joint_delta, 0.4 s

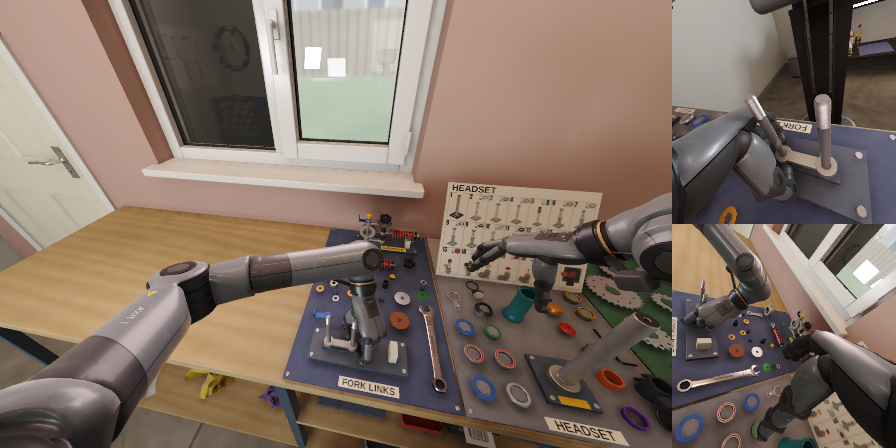R joints 1 85 16 134 97 -68 3, 466 -265 227, 0 1 -100, 75 66 1, 96, tips 17 -13 122, 29 106 123, 6 107 125, -18 107 121. L joints 61 33 -65 96 108 -93 -63, 405 12 17, -18 27 -95, 78 63 3, 19, tips 17 -21 107, 26 -68 109, 6 -45 64, -14 -43 56. Torso joints 602. Base. Camera 137 13 568, 81 12 -58, 15 -99 0

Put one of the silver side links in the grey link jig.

R500500500500500500500500t500500500i500500500m500500500r500500500 L513511519519520485520498t500497500i500499501m500501505r500502504 B500500500
